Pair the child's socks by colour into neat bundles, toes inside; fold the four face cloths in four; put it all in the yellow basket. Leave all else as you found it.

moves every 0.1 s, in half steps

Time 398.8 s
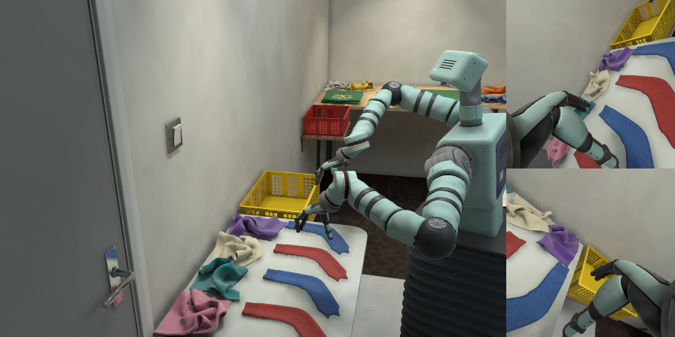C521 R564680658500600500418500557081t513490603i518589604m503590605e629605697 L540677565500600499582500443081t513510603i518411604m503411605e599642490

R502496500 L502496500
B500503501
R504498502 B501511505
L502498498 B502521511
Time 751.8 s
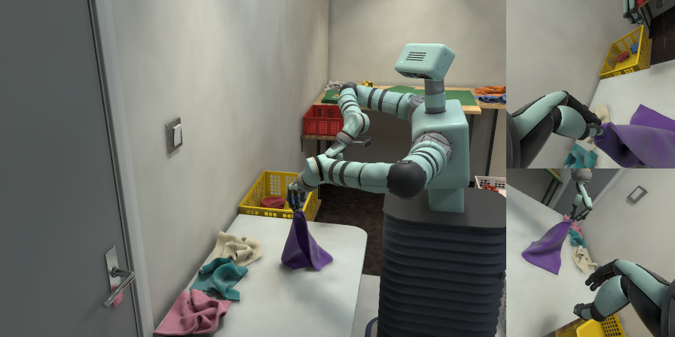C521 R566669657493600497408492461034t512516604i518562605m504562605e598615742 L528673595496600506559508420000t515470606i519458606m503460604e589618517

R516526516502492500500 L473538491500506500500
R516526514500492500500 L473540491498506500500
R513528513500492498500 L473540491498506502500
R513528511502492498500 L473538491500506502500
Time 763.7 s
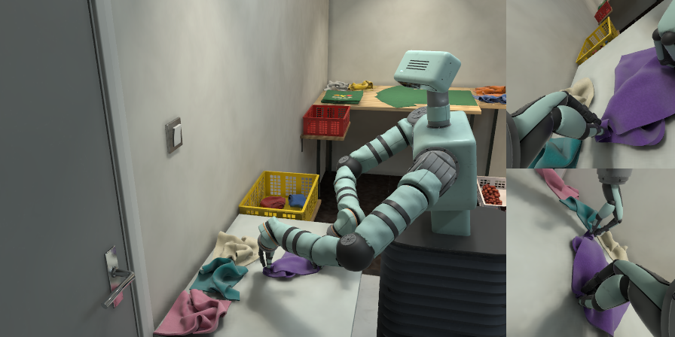C521 R545722589497600501404496529002t512529606i518544606m503543606e582663654 L504714582498600505531505405000t515470606i519458606m503460604e557658505

Rt501508498i500495498m500498499
Rt502517494i499489496m501496497
Rt503524491i498485494m501494496
Rt503525490i498484493m501493496
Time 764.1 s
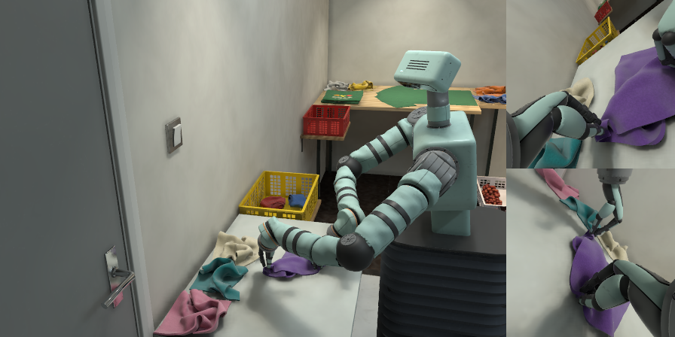C521 R546722589497600501404497529000t512531605i521542605m504542605e582663654 L504714583498600505531505405000t515470606i519458606m503460604e557658505

hold
Rm500492496
hold
hold
hold
hold
Rt504524490
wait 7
R502496504
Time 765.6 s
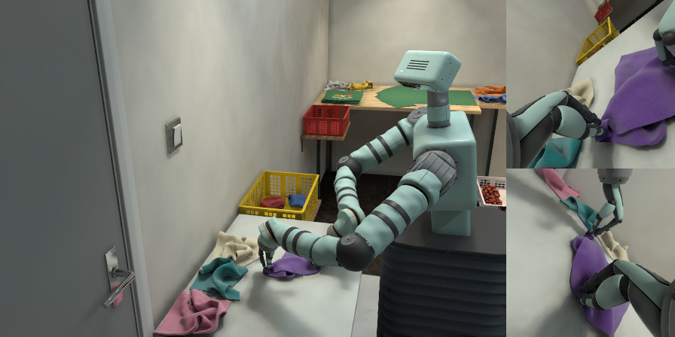C521 R546722589497600501404497529000t511531605i520542605m504542605e582663654 L504714582498600505531505405000t515470606i519458606m503460604e557658505

R503488506
R501480506
R500472504
R500468504
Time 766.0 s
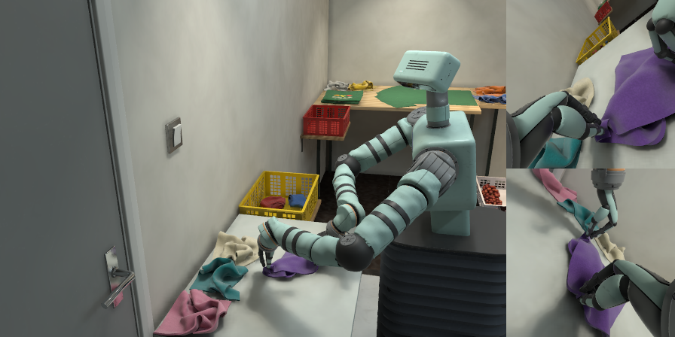C521 R545717590497600501404497529000t511531605i520542605m504543605e582662656 L504714583498600505531505405000t515470606i519458606m503460604e557658505

R500468504
R500472504
R502480504
R502488502
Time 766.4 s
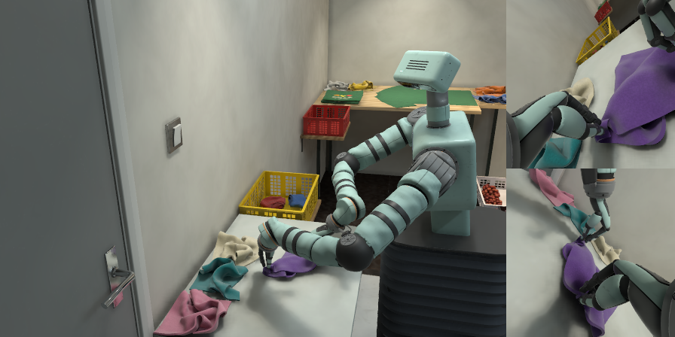C521 R545713591497600501404497529000t511531605i520542605m504543605e581660657 L504714582498600505531505405000t515470606i519458606m503460604e557658505

hold
hold
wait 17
R505490510500496500500e495490513 L504490502
R508482519500492500500e493486527 L508482503500498500500
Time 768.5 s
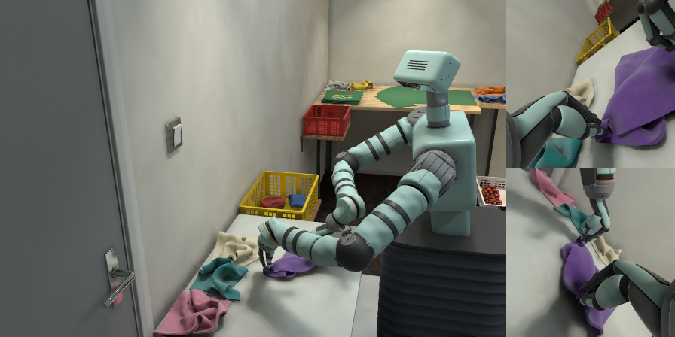C521 R545712591497600501404497528000t511531605i520542605m504543605e580659658 L504714582498600505531505405000t515470606i519458606m503460604e557658504

R509476527500488500500e494484539 L513474507
R510472533500484500500 L515468506500498500500
R512466539500480500500 L515464506500496500500
R512464541500478500500 L517462508
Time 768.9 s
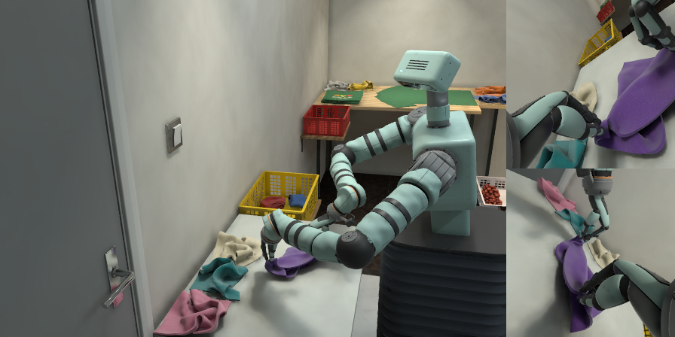C521 R547706598497600501401497516000t511531605i520542605m504543605e579655669 L507708584498600505533505406000t515470606i519458606m503460604e557655502

R511464543500478500500 L519460510500498500500
R513462543500478500500 L521460510500496500500
R513462543500478500500 L523460510500496500500
R511462543500480502500 L523458512500496500500
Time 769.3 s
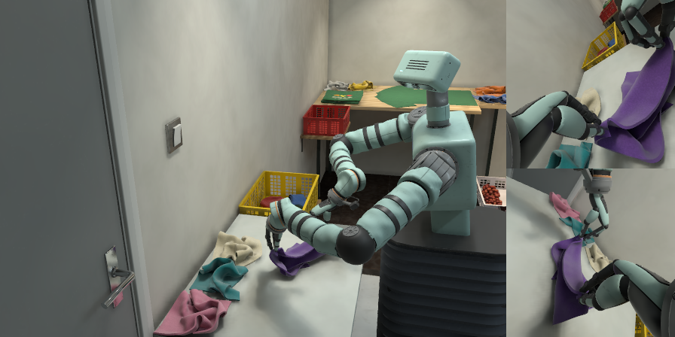C521 R549698608496600500400496499000t512531605i520542605m504543605e581650683 L511700586498600505535505407000t515470606i519458606m503460604e557650500

R509462543500482502500 L526458513502494500500
R509462543500484502500 L528458513502492500500
R509462543500484502500 L530458515502494500500
R509462543500482502500 L530460515502494500500
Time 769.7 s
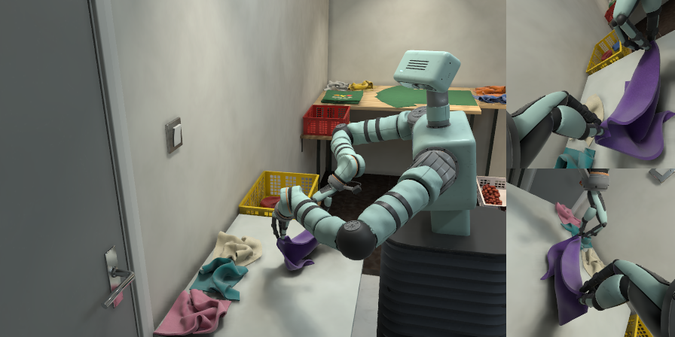C521 R551690617494600499401494485000t512531605i520542605m504542605e585644696 L516691588497600506540507409000t515470606i519458606m503460604e557646498

R509462543500482502500 L530460517502494500500
R509462543500484502500 L532458517500494502500
R508460541498484502500 L532458517500492500500
R506458540498482502500e535460549 L532456517502492500500
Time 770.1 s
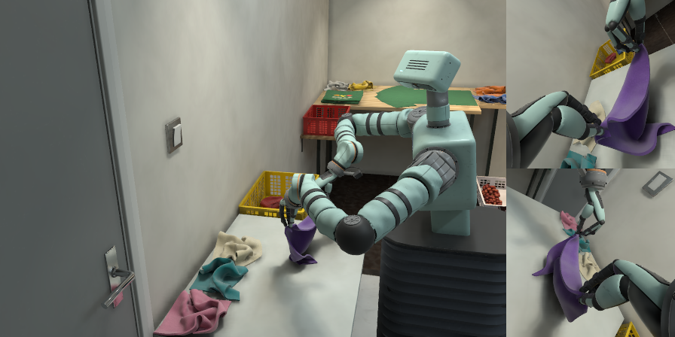C521 R552682627492600498404492472000t512531605i520542605m504542605e592637708 L523682592496600507545508411000t515470606i519458606m503460604e556642498

R506458538500484502500 L532456515502494500500
R506458538500486502500 L530456515502494500500
R504456538500486502500 L530456515502494502500
R504456536498488500500 L532454515502494502500
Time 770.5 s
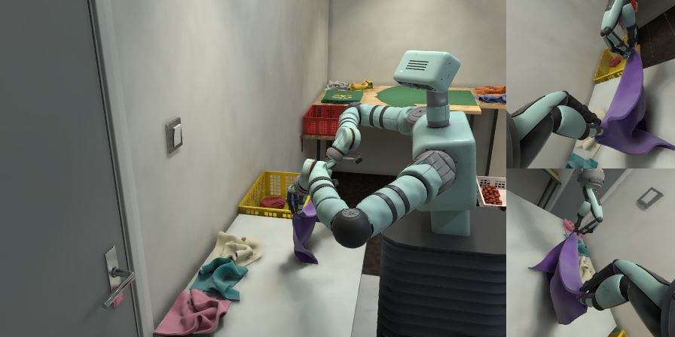C521 R553673635491599497408490461000t512531605i520542606m504542605e601628717 L529673595495600508550510414000t515470606i519458606m503460604e554638499

R504454534498488500500 L532454515502494500500
R504454534500488502500 L532454513502494500500
R503456530500490502500 L530456513502494502500
R503460526498490502500 L525460511500494502500
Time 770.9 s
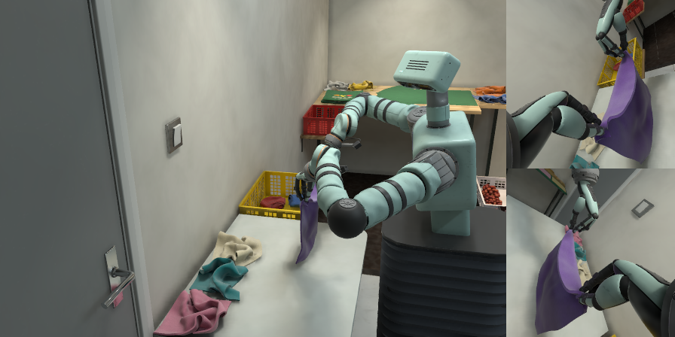C521 R553663642490599495412489453000t512531605i520542606m504542605e610620723 L536663598493599510554512417000t515470606i519458606m503460604e551633501

R500468520498492502500 L521468510500496500500
R502476516500494500500 L517476506
R501486508 L510486503502498500500
R500494502500500500500
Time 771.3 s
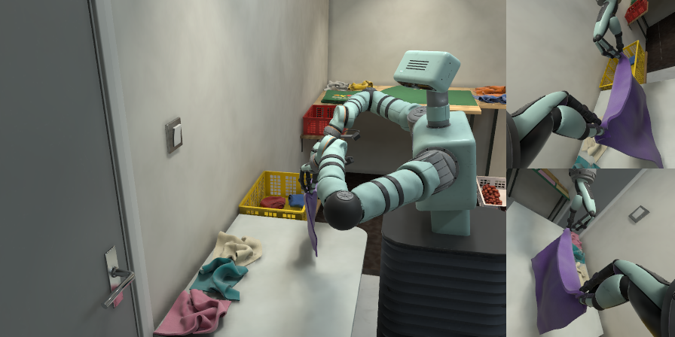C521 R553658646490599494415488449000t512531605i520542606m504542605e614617725 L539658600493599510556512418000t515470606i519458606m503460604e549630503

R502496498 L502498498500500500500
hold
hold
hold
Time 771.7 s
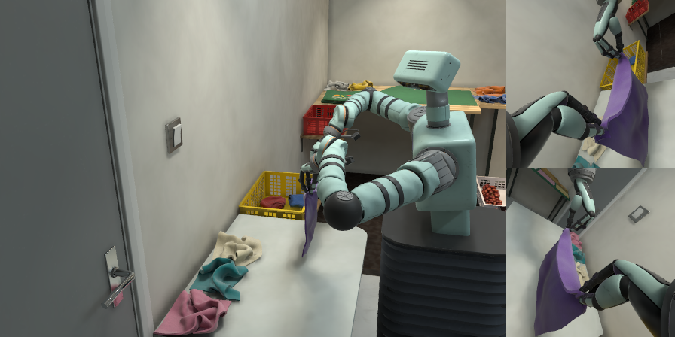C521 R553658646490599494415488449000t512531605i520542606m504542605e614617725 L539658600493599510556512418000t515470606i519458606m503460604e549630503

hold
hold
R502498498
hold
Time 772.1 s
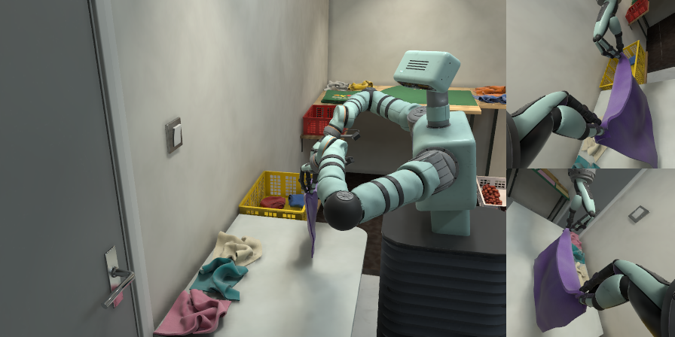C521 R553658646490599494415488449000t512531605i520542606m504542605e614617725 L539658600493599510556512418000t515470606i519458606m503460604e549630503

hold
R502498500
hold
hold
